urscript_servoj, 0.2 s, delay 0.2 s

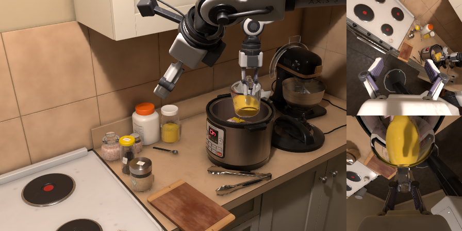R joints 164 29 115 -25 -52 88, 451 -350 350, -2 15 -99, -98 -17 0, 13. L joints 168 11 83 25 -60 157, 589 221 625, 44 -49 -75, -29 -87 41, 96. Torso joints 829. Camera 449 877 888, 19 -87 -46, -98 -20 -3
servoj([2.8559, 0.5056, 2.0028, -0.4400, -0.9092, 1.5412]) # right
rq_move(220) # right
servoj([2.9403, 0.1853, 1.4510, 0.4376, -1.0548, 2.7415]) # left
rq_move(0) # left
set_torso([0.829])

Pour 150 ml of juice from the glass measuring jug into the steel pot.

servoj([2.8576, 0.5725, 1.9631, -0.4178, -0.9602, 1.4984]) # right
rq_move(255) # right
servoj([2.9416, 0.1858, 1.4528, 0.4367, -1.0540, 2.7414]) # left
